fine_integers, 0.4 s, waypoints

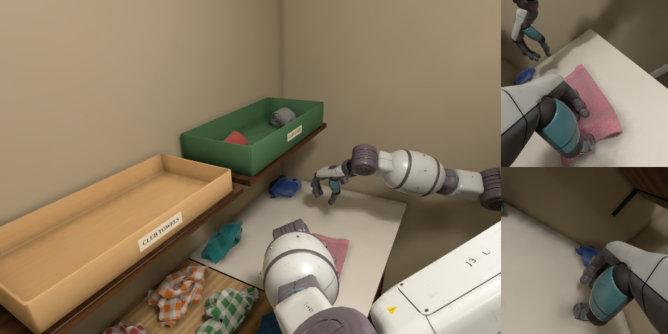R 668 -255 881, 14 -13 -98, 97 -20 17, 40, tips 22 28 153, 30 88 154, 5 89 154. L 534 83 805, 0 -3 -100, -17 98 -3, 36, tips 22 -32 152, 30 -87 154, 6 -89 154. Base. Camera 200 773 1518, 57 -71 -41, -79 -61 -5
66780,-25543,88089,22935,18498,410,4024,2157,2775,15321,2954,8823,15435,536,8854,15445,53419,8321,80463,-2695,31287,-478,3589,2187,-3153,15239,3000,-8655,15403,581,-8909,15366,0,0,0

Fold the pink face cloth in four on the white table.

66819,-25541,88098,22934,18498,414,4021,2180,2779,15326,2952,8829,15432,539,8860,15441,53422,7936,80241,-2709,31306,-645,2227,2192,-3980,15136,2996,-7927,15323,580,-8413,15350,86,-41,-1
